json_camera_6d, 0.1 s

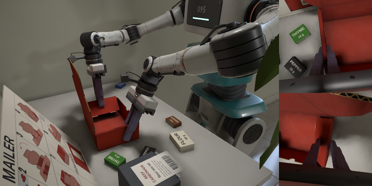R -167 40 830, 10 96 25, -41 -19 89, 30. L -48 150 682, -38 90 21, -44 -38 81, 9. Base. Camera 1256, -2 -90 -43
{"right": {"position": [-0.167, 0.040, 0.830], "rotation": [-0.907, 0.195, -0.373, -0.408, -0.192, 0.893], "gripper": 0.030}, "left": {"position": [-0.048, 0.150, 0.682], "rotation": [-0.814, -0.215, -0.540, -0.441, -0.377, 0.815], "gripper": 0.009}, "base": [0.000, 0.000, 0.000]}

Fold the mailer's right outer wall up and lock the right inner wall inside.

{"right": {"position": [-0.167, 0.051, 0.834], "rotation": [-0.907, 0.194, -0.373, -0.419, -0.339, 0.842], "gripper": 0.030}, "left": {"position": [-0.048, 0.161, 0.689], "rotation": [-0.819, -0.202, -0.537, -0.440, -0.380, 0.814], "gripper": 0.008}, "base": [0.000, 0.000, 0.000]}
